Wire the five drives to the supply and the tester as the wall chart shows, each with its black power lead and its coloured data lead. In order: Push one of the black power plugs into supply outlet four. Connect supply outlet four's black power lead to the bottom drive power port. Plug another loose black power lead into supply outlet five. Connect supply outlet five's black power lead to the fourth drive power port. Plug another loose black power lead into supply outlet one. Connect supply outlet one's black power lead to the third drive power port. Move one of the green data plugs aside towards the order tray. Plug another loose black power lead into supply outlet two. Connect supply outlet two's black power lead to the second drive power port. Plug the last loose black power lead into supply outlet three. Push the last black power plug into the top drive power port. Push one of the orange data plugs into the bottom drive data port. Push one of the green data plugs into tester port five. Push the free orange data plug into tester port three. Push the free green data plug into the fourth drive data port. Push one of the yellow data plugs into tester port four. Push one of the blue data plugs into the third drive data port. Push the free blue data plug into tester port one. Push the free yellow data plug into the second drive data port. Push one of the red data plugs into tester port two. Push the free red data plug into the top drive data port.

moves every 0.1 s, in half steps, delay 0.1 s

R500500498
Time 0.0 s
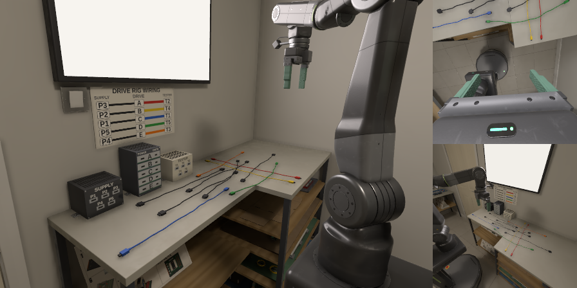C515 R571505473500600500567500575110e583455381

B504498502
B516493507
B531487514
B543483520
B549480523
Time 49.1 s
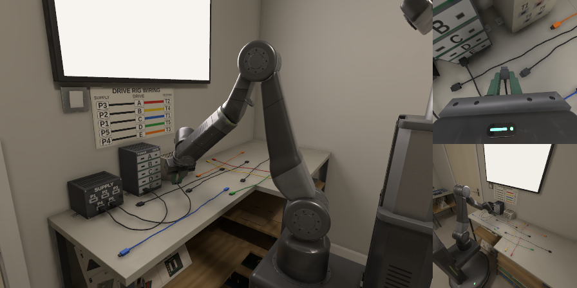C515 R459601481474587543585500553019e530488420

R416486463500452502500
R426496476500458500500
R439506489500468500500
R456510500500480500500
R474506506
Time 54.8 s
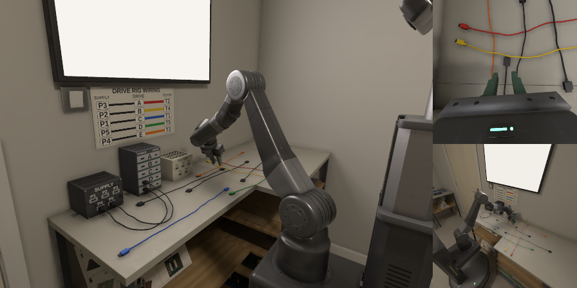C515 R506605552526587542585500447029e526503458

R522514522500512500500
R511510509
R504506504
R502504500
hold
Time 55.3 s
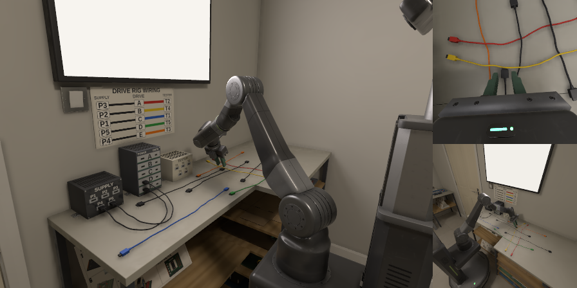C515 R510608557529587540580500440029e526508464

R500500498
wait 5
R500496496
hold
hold
hold
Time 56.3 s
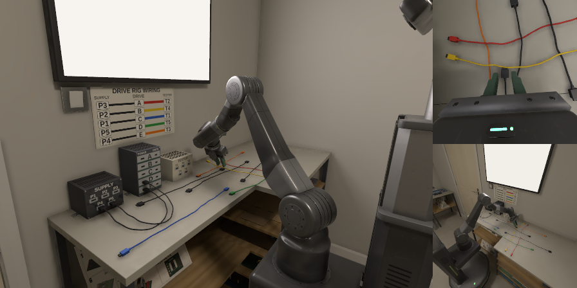C515 R510608557529587540580500441029e526508464

R502512500500502500500
R504526504500504500500
R504526504
R504518502500502500500
R502510500
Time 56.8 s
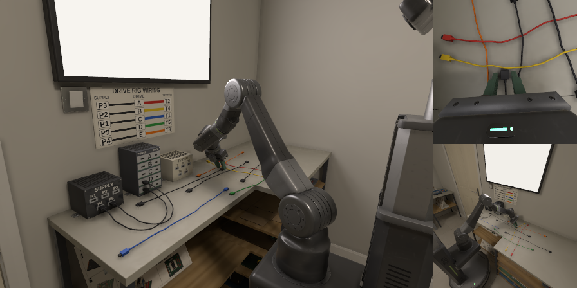C515 R511613558530587539579500439029e525510466

R502508500502502500500
hold
hold
R500500498500500500471
hold
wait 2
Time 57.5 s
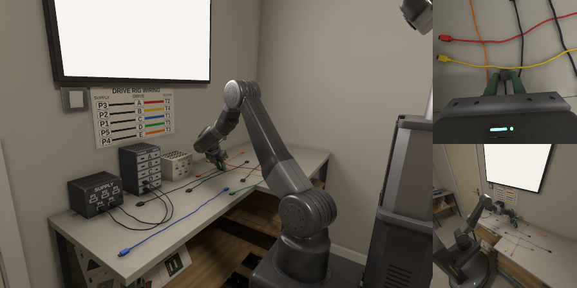C515 R511615558531586540579500438029e524511467

hold
hold
R500496498
R502476496500496500500
R501448492500492500500
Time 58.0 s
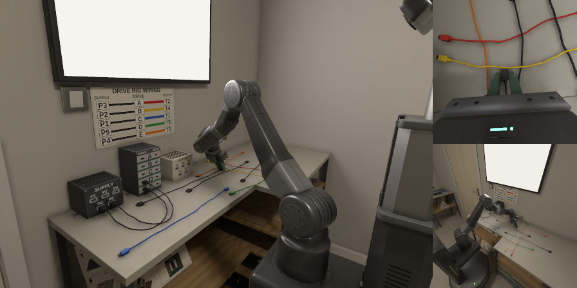C515 R511614558531586540579500438019e524511467

R504418482504480498500
R506400471508468495500
R507388465510460495500
R509386461510454495500
R508386459508452497500
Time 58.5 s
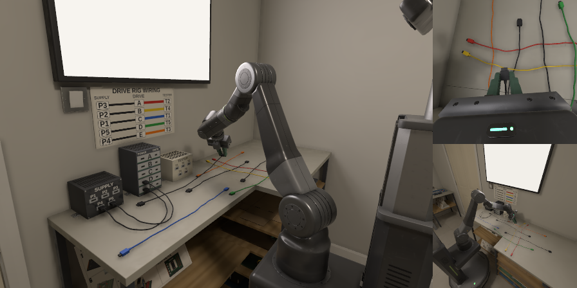C515 R512590552521583551592500461019e533498453

R510386457508452497500
R510388455508452499500
R510388453508452499500
R510386453508452501500
R512388451508450501500
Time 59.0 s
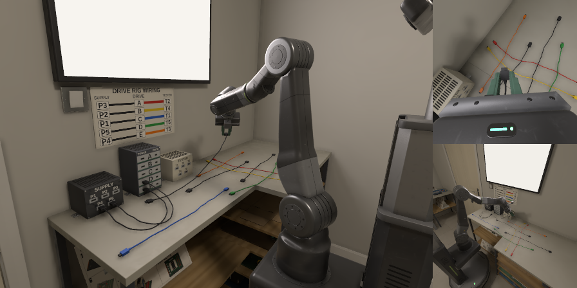C515 R514559540496578562600500506019e551484428

R512388449506450501500
R512388449506450501500
R510390449506450501500
R510390449506450501500
R509390447504448502500
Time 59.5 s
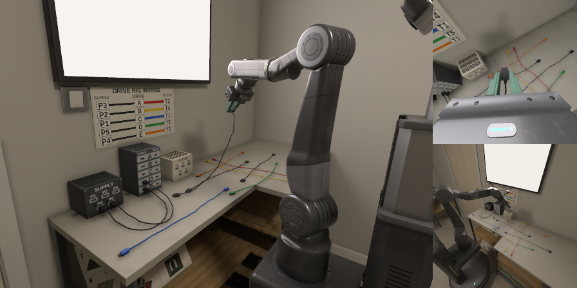C515 R517529527466574558586500550019e566480407

R507392447504448504500
R499406446502446504500
R489426445502444502500
R477454444500444502500
R467476443500446502500
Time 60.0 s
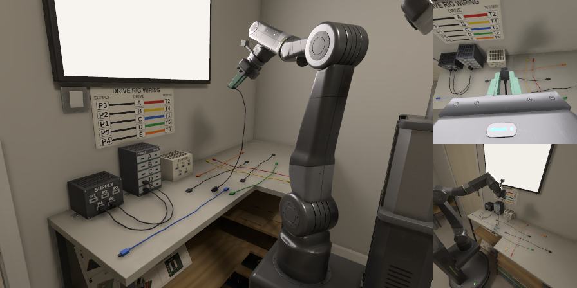C515 R517504512440571537552500586019e569480400

R459488443500446500500
R457494444498446500500
R457496446498446498500
R457500446498450498500
R447516440498462498500
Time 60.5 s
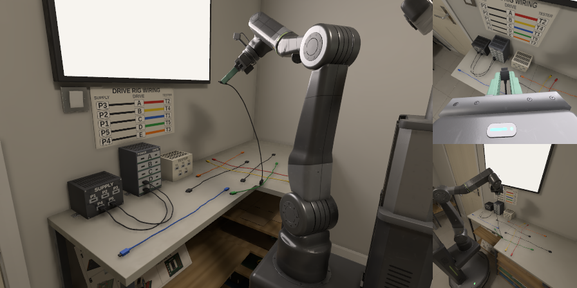C515 R506501497429571503504500600019e568480405

R436534437500476498500
R428554438500494496500
R425568442499508494500
R423574444501516494500
R425574446501518494500
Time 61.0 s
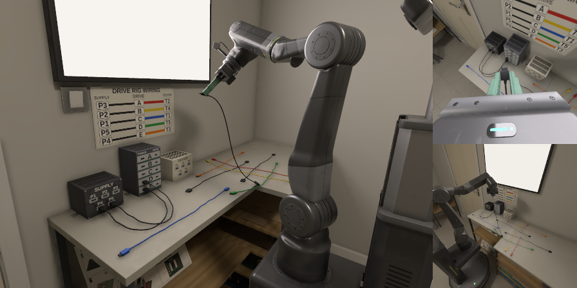C515 R488514481432573495494501600019e570480402

R425576446499518494500
R425578448499518494500
R425578448499518494500
R427578448499518494500
R427580450499518494500
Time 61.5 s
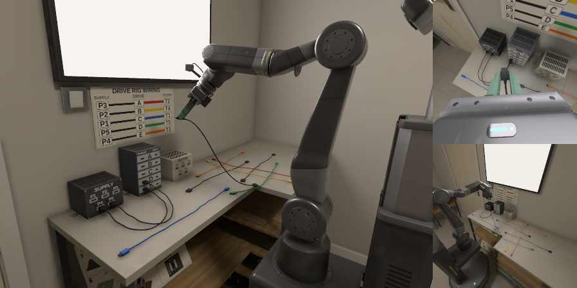C515 R467535467437577506510500599019e573480401

R427580450499518494500
R427580450499518494500
R429580450499518494500
R429582450498516496500
R430582452498516496500
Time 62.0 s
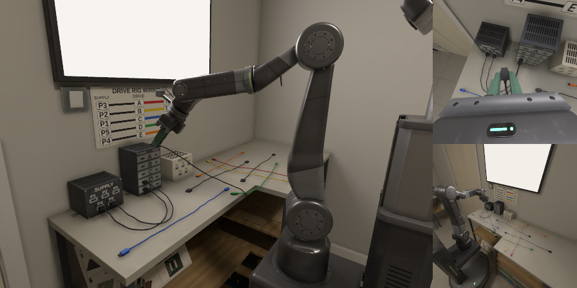C515 R447557453444581516527500596019e562480407

R432584452497518494500
R432584452497518494500
R432584452498518496500
R434582452498518496500
R434582452496516496500
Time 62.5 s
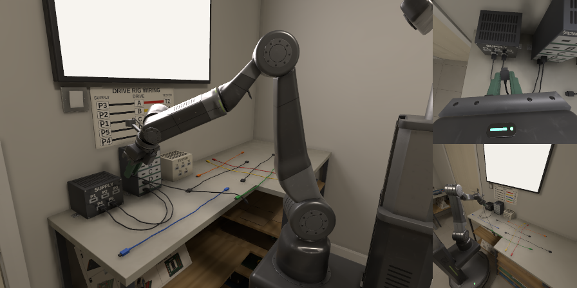C515 R428580440451584523542499591019e537485407

R434580456496516496500
R435570468498518496500
R440554479498516498500
R451534494498512500500
R464516505500508500500
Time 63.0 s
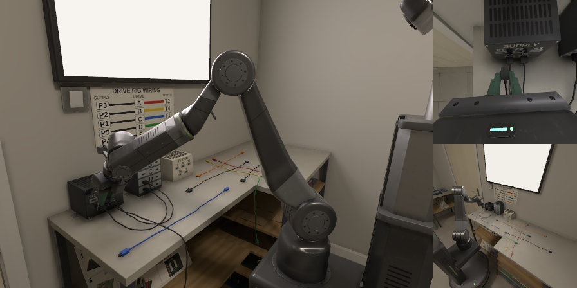C515 R410599431458587528555500583019e511496403

R481504510
R491498507500502502500
R496496504
hold
R500498502
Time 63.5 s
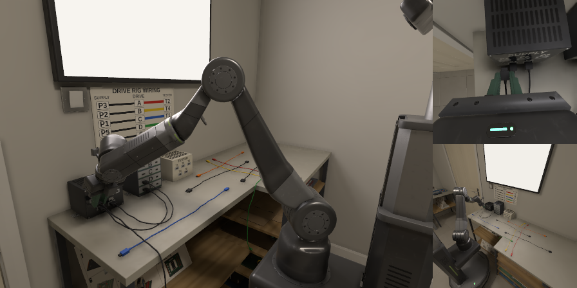C515 R405600433459586529558500581019e505500403

hold
hold
hold
hold
hold
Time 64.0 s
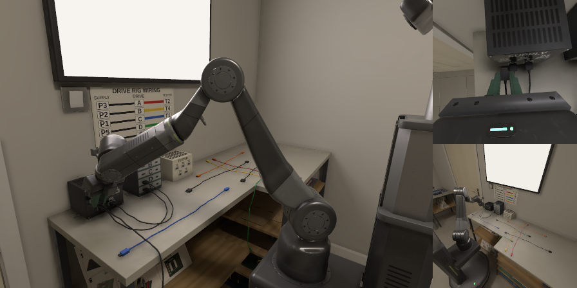C515 R405600433459586529558500582019e505500404

R504498504
hold
hold
R504496502
hold
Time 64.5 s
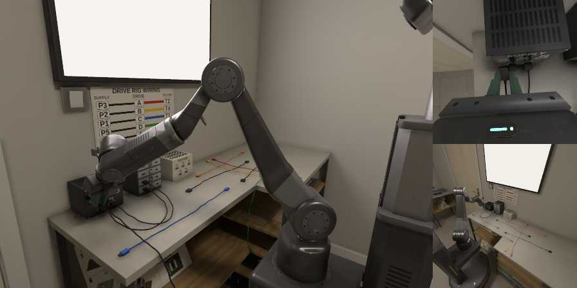C515 R405600433459586529558500582019e505500404

hold
R502498500
R502498500498500500500
R502498500496500502500
R502498502494500505500
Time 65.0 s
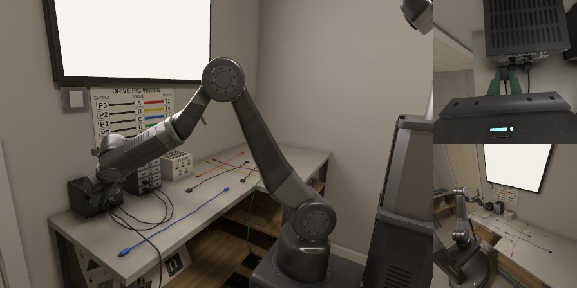C515 R405600433459587528558501581019e505500404

R504498502494500505500
hold
R502498500498500502500
R502498500
hold
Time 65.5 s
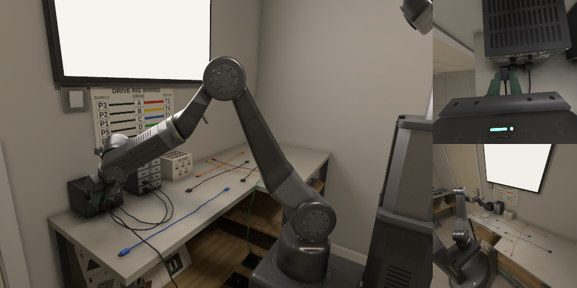C515 R405600434456586526558505581019e506499405

hold
R494496505500498500500
R487496509
R487496511
R489496511
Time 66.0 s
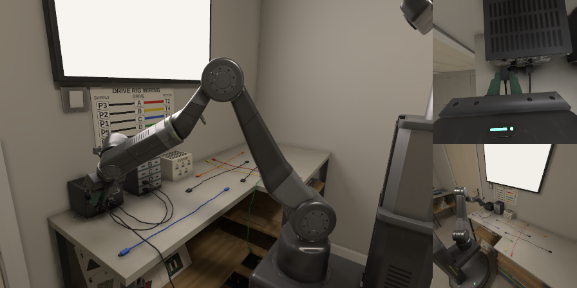C515 R403600435456586525557505582019e505500405

R489498511
R487498511
R485498513
R479498516
R477498516
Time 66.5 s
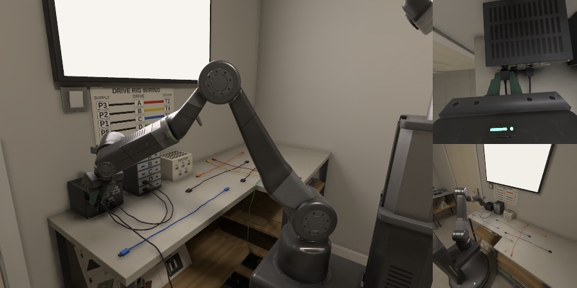C515 R402600436458587524557505582019e503501406

R479498514
R489498507
R498498502
R500498502
hold
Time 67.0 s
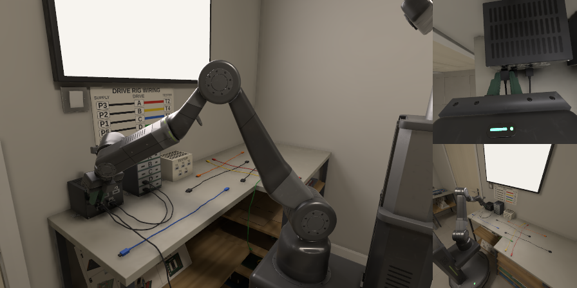C515 R402600436457587525557505582019e503501406

hold
R508498497
R517498490
R521498488
R517498490
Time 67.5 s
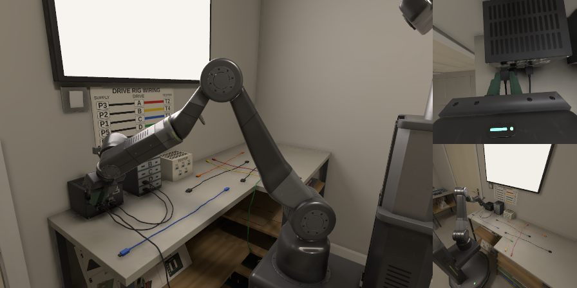C515 R404600435456586525557505582019e505500405

R510498495
R508498497
hold
hold
R502498500
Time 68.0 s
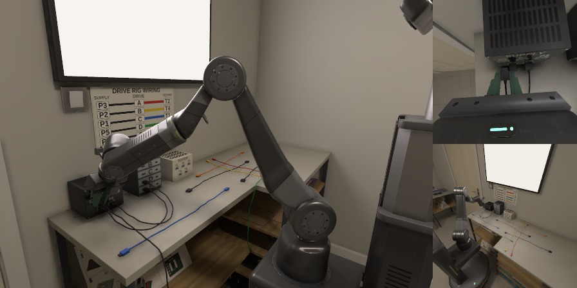C515 R405600434456586525557505582019e506499405

hold
hold
R494496505502502498500
R487496511
R485496511
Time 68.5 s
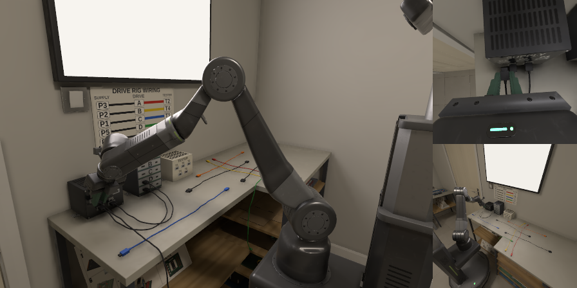C515 R404600434457587526558504581019e506499405

R489496511502500500500
R489498511
R487498511
R483498514
R479498516
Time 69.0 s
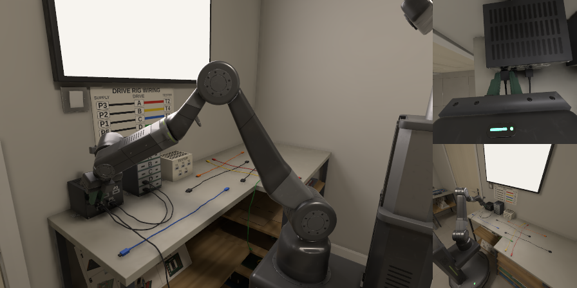C515 R401600437458587527558503581019e503502405

hold
R485498511
R494498505
R506498497
R508498495
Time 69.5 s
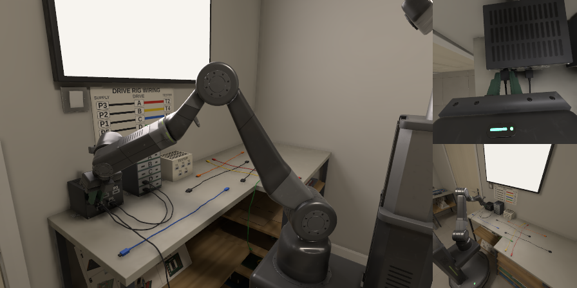C515 R401600437458587526558503582019e502502406

hold
hold
hold
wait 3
R513496493
R519498488
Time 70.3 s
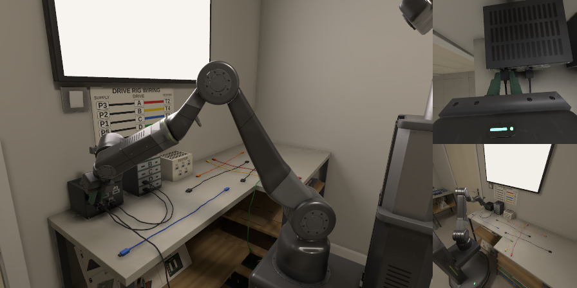C515 R401600437457586527558503581019e503501406

R523498486
R523498486
R517500490
R515500493
R513498493
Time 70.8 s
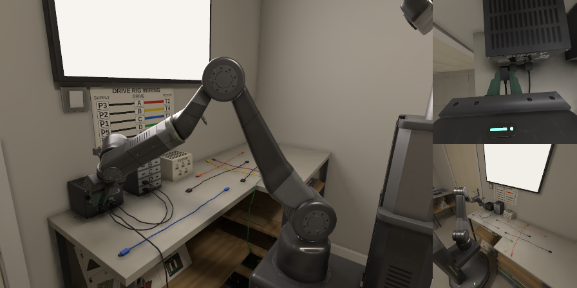C515 R405600433458586527558503582019e506499404

R512498495
R508498497
hold
hold
hold
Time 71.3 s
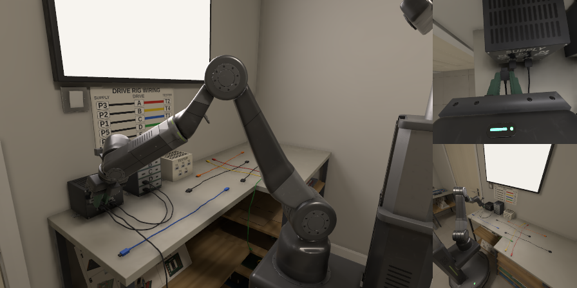C515 R407600432458586527558503582019e507499404

R520486494
R536472495500498502500
R542454518502496504500
R536444549504496504500
R532432573504496504500
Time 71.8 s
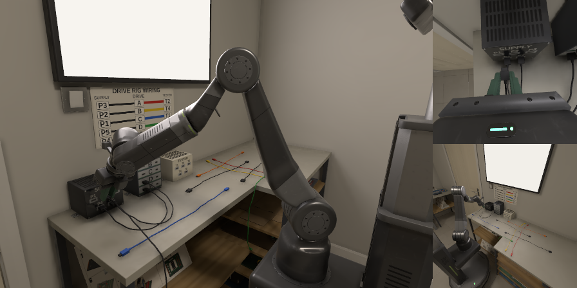C515 R413593435455585527556503583019e514494404

R532424588506494505500
R534422593507494507500
R536422593506494505500
R540422591506494505500
R544420587506496505500
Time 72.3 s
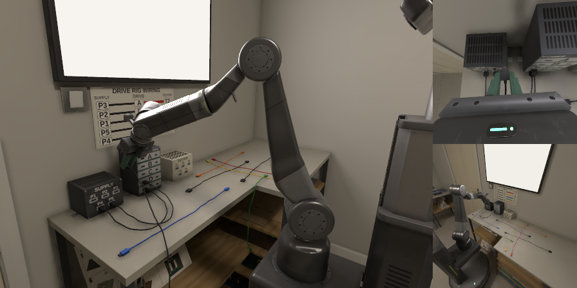C515 R422574458450582529551501586019e528487411

R547422584505496506500
R549422584504494504500
R551424584504494504500
R553422582502496504500
R555422582502496504500
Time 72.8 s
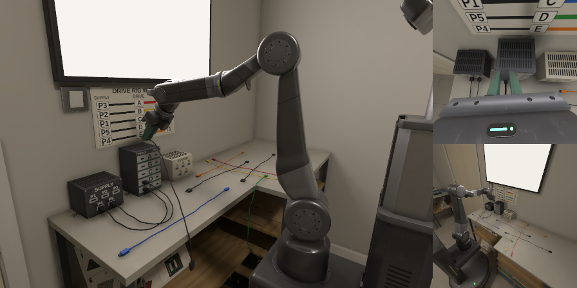C515 R435553481444578529547500588019e542484415

R555424582502494504500
R557424579502494504500
R559424579502496504500
R559424577502496504500
R559426579502496504500
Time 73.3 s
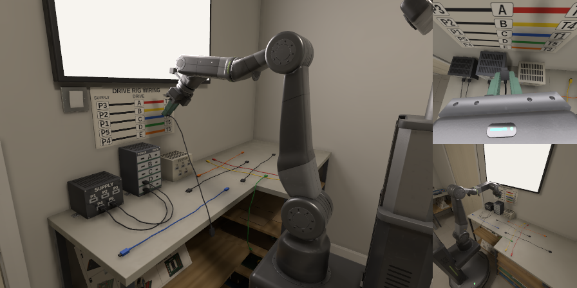C515 R451532503440575527542501591019e549482418

R557426579502494504500
R557424577502494504500
R559424577502496504500
R559426575502496504500
R552430568502494504500
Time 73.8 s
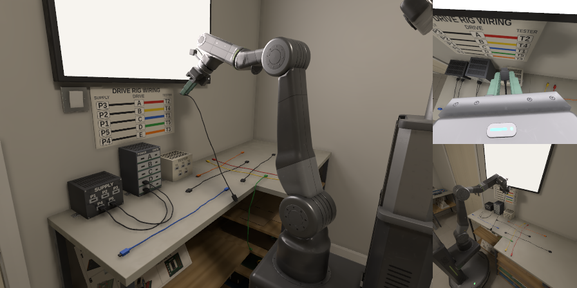C515 R467512524436573526538500593019e549484427

R543438554502492504500
R524452526500488504500
R505466492500482502500
R481484447502472502500
R462498413500466500500
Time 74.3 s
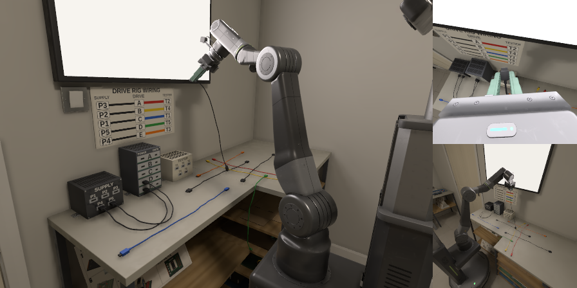C515 R474499532432571518526500597019e547488439

R448504392500460500500
R444510384500458500500
R444522384500464500500
R444534390498474500500
R447554402498490498500
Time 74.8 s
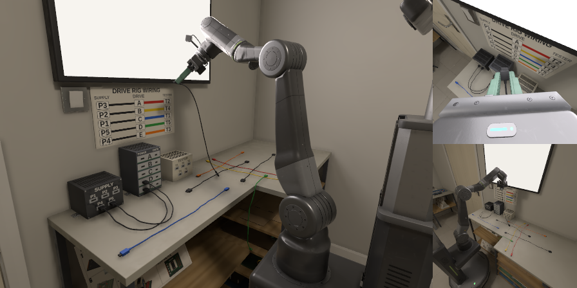C515 R459503503430571494492500600019e547485430

R452570414500506498500
R457580421500516498500
R459586425500520496500
R460588429500520496500
R458588429500520498500
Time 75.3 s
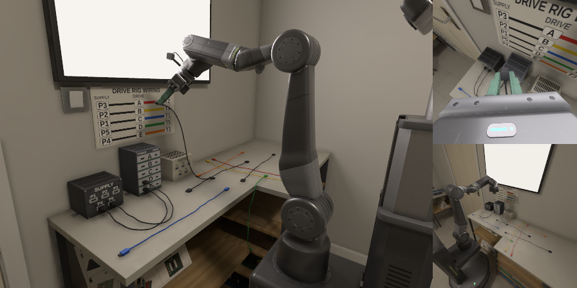C515 R446524481431572500501501600019e552482417

R460588431500520498500
R460590431498520498500
R460592433498520498500
R460592433498520498500
R460592435500520498500
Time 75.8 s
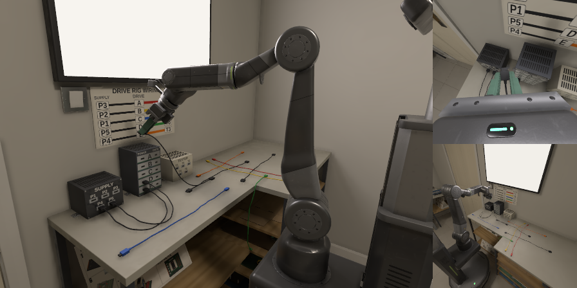C515 R434549463434574512520502598019e552481411

R462592435500520498500
R462594437498520498500
R465592439496520498500
R467588443498518498500
R467584445498518498500
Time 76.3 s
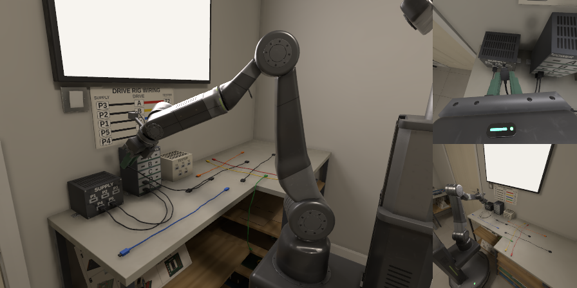C515 R423574446439576523537502593019e538484409

R467584445498518500500
R465582449498518500500
R462572459498518500500
R457560472498518500500
R459538490498514500500
